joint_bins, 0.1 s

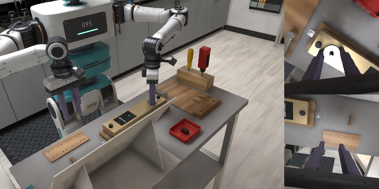R joints 82 56 -72 121 -88 102 -120, 381 -232 148, 0 0 -100, 7 -100 0, 40. L joints 91 34 -96 105 -91 84 -63, 432 122 72, 0 0 -100, 72 -69 0, 43. Torso joints 387. Base. Camera 1088 -489 696, -64 53 -55, 65 76 -2

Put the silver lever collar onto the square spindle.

128 128 128 128 128 128 128 80 128 128 128 128 128 128 128 115 128 128 128 128
